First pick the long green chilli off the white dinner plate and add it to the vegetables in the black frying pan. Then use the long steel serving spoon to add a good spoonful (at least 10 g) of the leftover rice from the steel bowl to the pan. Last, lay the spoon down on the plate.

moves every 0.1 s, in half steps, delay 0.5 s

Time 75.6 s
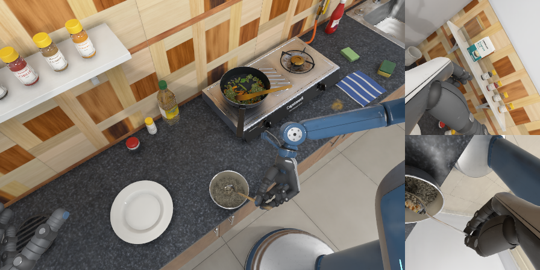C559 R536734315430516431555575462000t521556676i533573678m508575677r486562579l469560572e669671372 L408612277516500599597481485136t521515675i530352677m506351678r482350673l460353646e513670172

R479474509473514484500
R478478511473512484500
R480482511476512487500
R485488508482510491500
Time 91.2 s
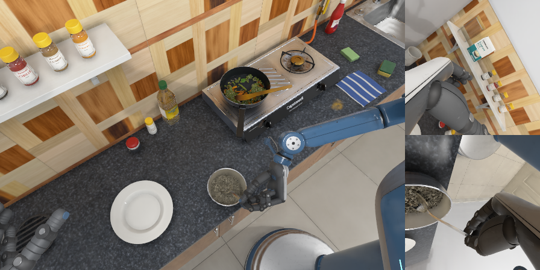C559 R524741316414515452542574448000t521557676i533574678m509575678r486562579l469560572e668671373 L408612277516500599597481485136t521515675i530352677m506351678r482350673l460353646e513670172

R505522495517502507500
R505518497515500506500
R503516497513500506500
R502516499513500506500
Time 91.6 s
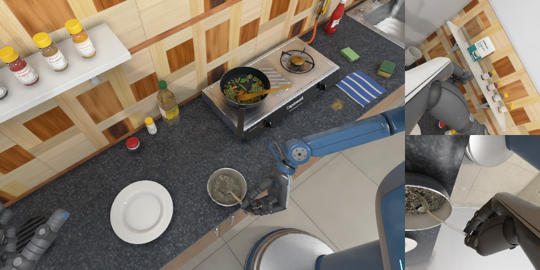C559 R525746314413514454537582457000t521557676i533574678m509575678r486562579l469560572e670672369 L408612277516500599597481485136t521515675i530352677m506351678r482350673l460353646e513670172

R502514501513502506500
R501510502511502507500
R501508502511500507500
R501508502511500505500
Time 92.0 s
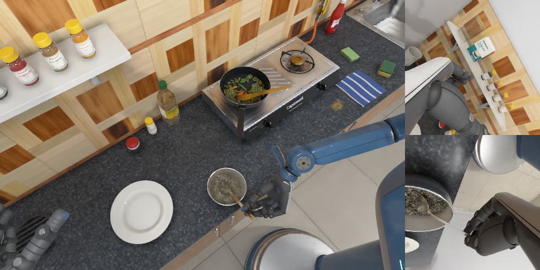C559 R526751313412514455531589467000t521557676i533574678m509574678r486562579l469560572e672673363 L408612277516500599597481485136t521515675i530352677m506351678r482350673l460353646e513670172

R502506501511502505500
R502504499511502505500
R503504497512500508500
R503506495512500508500
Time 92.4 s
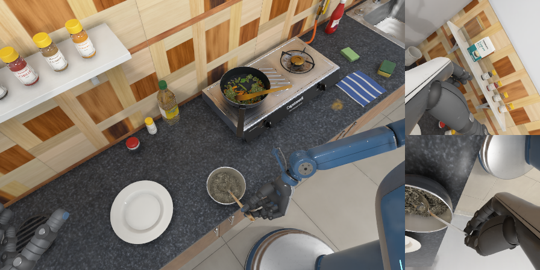C559 R526754313411513457526593475000t521557676i533574678m509574678r486562579l469560572e673674360 L408612276516500599597481485136t521515675i530352677m506351678r482350673l460353646e513670172

R506506493512502508500
R505506495514502508500
R508508494516500509500
R508506494518498509500
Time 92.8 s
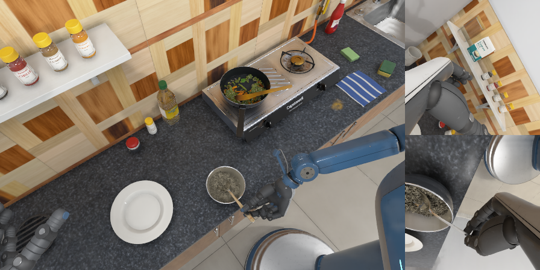C559 R526756313410513458522596482000t522556676i533575679m509574677r486562579l469560572e675675355 L408612277516500599597481485136t521515675i530352677m506351678r482350673l460353646e513670172

R512506495518498511500
R515506500518496511500
R516508500516494510500
R515506504516494510500
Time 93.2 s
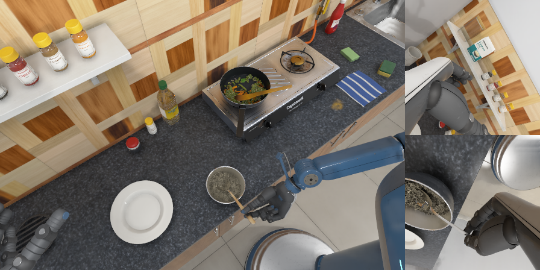C559 R526757312410512459517598491000t522556676i533575679m509573677r486562579l469560572e677675350 L408612277516500599597481485136t521515675i530352677m506351678r482350673l460353646e513670172

R517504507518492511500
R521502508516488510500
R520498510514486510500
R520494512513484512500
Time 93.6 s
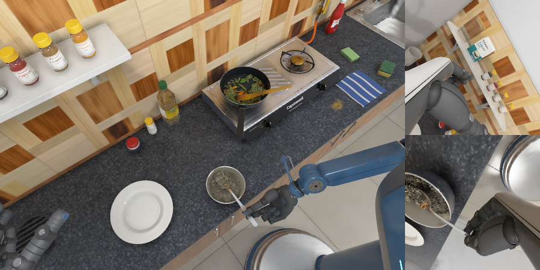C559 R529759312410510457508600505000t522556676i533575679m509574677r486562579l469560572e679674346 L408612276516500599597481485136t521515675i530352677m506351678r482350673l460353646e513670172

R519492513513484512500
R519492513512484509500
R519490515510482509500
R517486515508482508500
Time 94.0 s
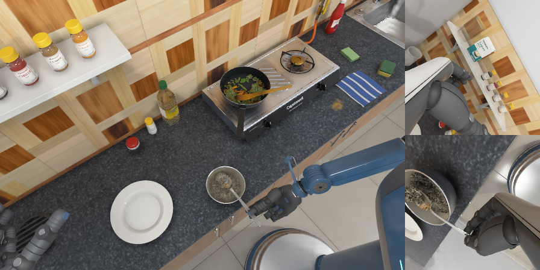C559 R532760313413508451501599516000t522556676i533575679m509573677r486562579l469560572e680672350 L408612276516500599597481485136t521515675i530352677m506351678r482350673l460353646e513670173

R516484519506482508500
R514484516504484507500
R511484513505488505500
R507490506503492503500
